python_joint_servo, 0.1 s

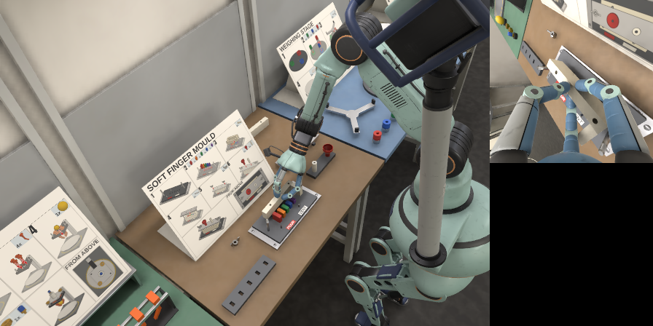R joints -7 30 125 -100 -44 -158, 359 223 81, 0 71 -71, 1 -71 -71, 13, tips 0 -11 145, 14 8 146, -14 8 146. Torso joints 235. Base. Camera -185 866 1146, 50 -47 -73, -77 -63 -12
arm.servo_j([-0.115, 0.527, 2.181, -1.737, -0.771, -2.762])
arm.gripper.move(0.013)
arm.move_thumb(0.000, -0.011, 0.145)
arm.move_index(0.014, 0.008, 0.146)
arm.move_middle(-0.014, 0.008, 0.146)
torso.move(0.235)
base.move(0.000, 0.000, 0.000)

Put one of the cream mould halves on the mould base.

arm.servo_j([-0.098, 0.561, 2.171, -1.717, -0.813, -2.810])
arm.gripper.move(0.000)
arm.move_thumb(0.000, -0.010, 0.145)
arm.move_index(-0.007, 0.004, 0.135)
arm.move_middle(0.007, 0.003, 0.134)
